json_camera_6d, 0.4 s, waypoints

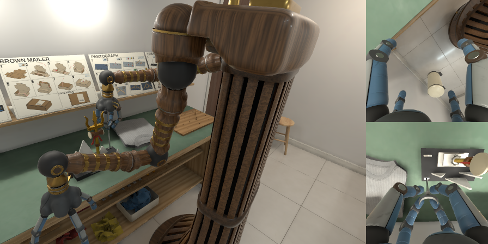R -436 20 1217, -11 90 42, -99 -8 -9, 29, tips 0 -24 178, 23 -1 178, 0 24 179, -25 0 179. L -430 382 768, -10 89 44, 56 -32 76, 195, tips 0 110 179, 110 0 179, 0 -110 179, -110 0 179. Base. Camera 791, 10 -89 -45
{"right": {"position": [-0.436, 0.020, 1.217], "rotation": [0.044, 0.422, -0.905, -0.993, -0.085, -0.088], "gripper": 0.029, "thumb": [0.000, -0.024, 0.178], "index": [0.023, -0.001, 0.178], "middle": [0.000, 0.024, 0.179], "ring": [-0.025, 0.000, 0.179]}, "left": {"position": [-0.430, 0.382, 0.768], "rotation": [-0.824, -0.322, 0.467, 0.559, -0.320, 0.765], "gripper": 0.195, "thumb": [0.000, 0.110, 0.179], "index": [0.110, 0.000, 0.179], "middle": [0.000, -0.110, 0.179], "ring": [-0.110, 0.000, 0.179]}, "base": [0.000, 0.000, 0.000]}

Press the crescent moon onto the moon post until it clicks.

{"right": {"position": [-0.431, -0.004, 1.204], "rotation": [0.044, 0.422, -0.905, -0.993, -0.085, -0.088], "gripper": 0.029, "thumb": [0.000, -0.024, 0.179], "index": [0.024, -0.001, 0.179], "middle": [0.000, 0.024, 0.179], "ring": [-0.025, 0.000, 0.179]}, "left": {"position": [-0.430, 0.382, 0.768], "rotation": [-0.824, -0.322, 0.467, 0.559, -0.319, 0.765], "gripper": 0.195, "thumb": [0.000, 0.110, 0.179], "index": [0.110, 0.000, 0.179], "middle": [0.000, -0.110, 0.179], "ring": [-0.110, 0.000, 0.179]}, "base": [0.000, 0.000, 0.000]}
